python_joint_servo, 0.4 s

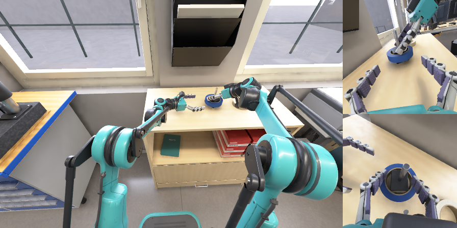R joints 22 23 103 37 59 -55, 718 -311 477, 67 29 -69, 39 -92 0, 78. L joints -14 40 121 80 60 95, 690 -209 464, 27 -95 -15, -96 -28 0, 112. Torso joints 9. Camera 54 -4 967, 73 -4 -69, -5 -100 0
right.servo_j([0.380, 0.401, 1.797, 0.644, 1.029, -0.965])
right.gripper.move(0.078)
left.servo_j([-0.242, 0.696, 2.112, 1.393, 1.054, 1.656])
left.gripper.move(0.112)
torso.move(0.009)

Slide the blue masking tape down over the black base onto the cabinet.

right.servo_j([0.372, 0.417, 1.810, 0.611, 1.040, -0.949])
right.gripper.move(0.076)
left.servo_j([-0.242, 0.699, 2.110, 1.392, 1.053, 1.657])
